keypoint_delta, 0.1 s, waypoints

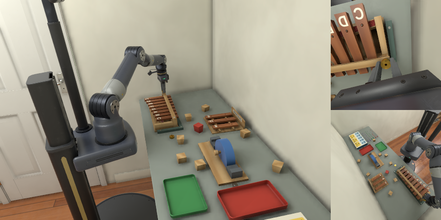R -71 647 1589, 0 100 0, -27 0 96, 26. Base. Camera 737, -4 45 89, 100 9 0

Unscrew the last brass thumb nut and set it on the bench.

R500498500511500512488500488 B500499499
